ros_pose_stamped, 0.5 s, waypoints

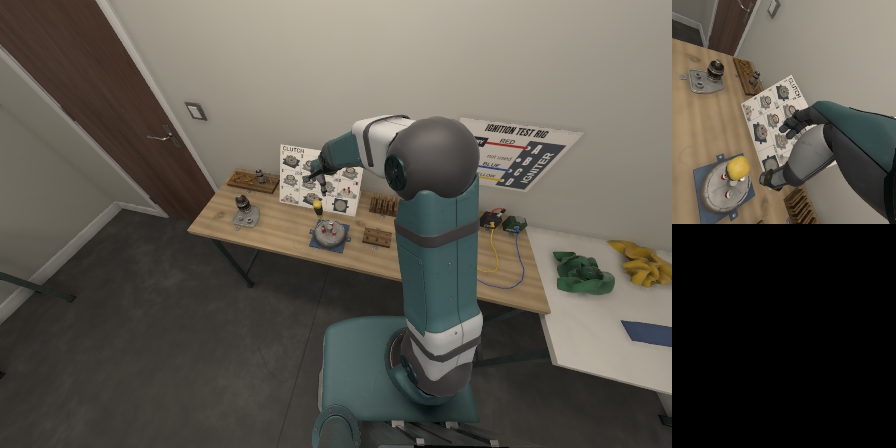R 600 242 353, 0 0 -100, 92 39 0, 66, tips 15 7 125, 24 88 125, 6 87 125. Base. Head 1 54. Camera 13 174 925, 59 1 -81, 2 -100 0
pose: {position: {x: 0.5999, y: 0.2419, z: 0.3534}, orientation: {x: 0.554, y: 0.832, z: 0.001, w: 0.001}}
gripper: {position: 0.0658}
thumb: {thumb_x: 0.0151, thumb_y: 0.0065, thumb_z: 0.1245}
index: {index_x: 0.0238, index_y: 0.0876, index_z: 0.1255}
middle: {middle_x: 0.0064, middle_y: 0.0871, middle_z: 0.1253}
base: {forward: 0.0000, left: 0.0000, turn_left: 0.000}
head: {pan: 0.017, tilt: 0.943}

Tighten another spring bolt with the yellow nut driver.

pose: {position: {x: 0.5744, y: 0.2494, z: 0.3467}, orientation: {x: 0.503, y: 0.863, z: 0.009, w: 0.049}}
gripper: {position: 0.0660}
thumb: {thumb_x: 0.0153, thumb_y: 0.0066, thumb_z: 0.1245}
index: {index_x: 0.0238, index_y: 0.0879, index_z: 0.1255}
middle: {middle_x: 0.0064, middle_y: 0.0865, middle_z: 0.1253}
base: {forward: -0.0001, left: 0.0000, turn_left: 0.000}
head: {pan: 0.015, tilt: 0.941}
